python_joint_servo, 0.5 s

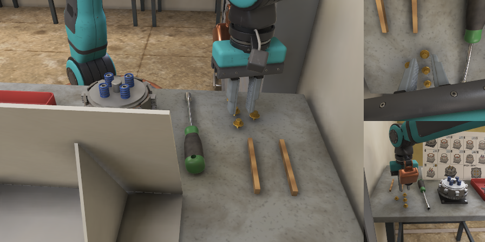R joints -38 8 102 0 70 -150, 578 407 52, 0 0 -100, 15 -99 0, 24. Camera 1064 284 391, -79 2 -61, 3 100 0
arm.servo_j([-0.667, 0.133, 1.787, -0.003, 1.214, -2.624])
arm.gripper.move(0.024)

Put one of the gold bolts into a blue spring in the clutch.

arm.servo_j([-0.667, 0.145, 1.822, -0.003, 1.167, -2.623])
